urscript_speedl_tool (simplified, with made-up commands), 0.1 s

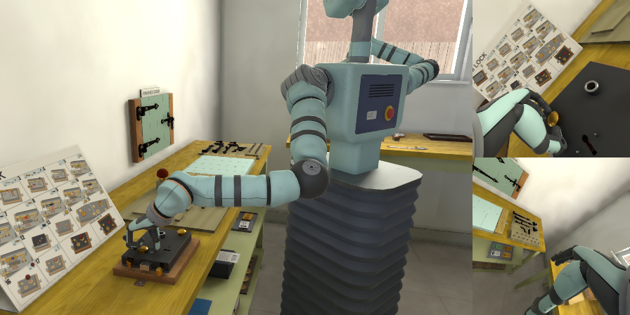R 497 63 1625, 0 100 0, -60 0 80, 81, tips 13 -10 103, 18 89 104, 3 90 105. L -218 439 711, -4 100 1, 98 4 -22, 16, tips 14 -19 90, 14 -59 92, 5 -36 63. Base. Camera 478, 1 27 96, 100 -2 0

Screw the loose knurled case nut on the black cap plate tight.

right: speedl(in_tool([0.000, 0.000, 0.000, 0.00, 0.00, 0.00]), a=5)
right: rq_move(0)
right: set_thumb([0.000, 0.000, 0.000])
right: set_index([0.000, 0.000, 0.000])
right: set_middle([0.000, 0.000, 0.000])
left: speedl(in_tool([0.000, 0.000, 0.000, 0.00, 0.00, 0.00]), a=5)
left: rq_move(224)
left: set_thumb([0.005, -0.010, 0.000])
left: set_index([0.005, 0.010, 0.000])
left: set_middle([0.000, 0.000, 0.000])
set_base([0.000, 0.000, 0.00])
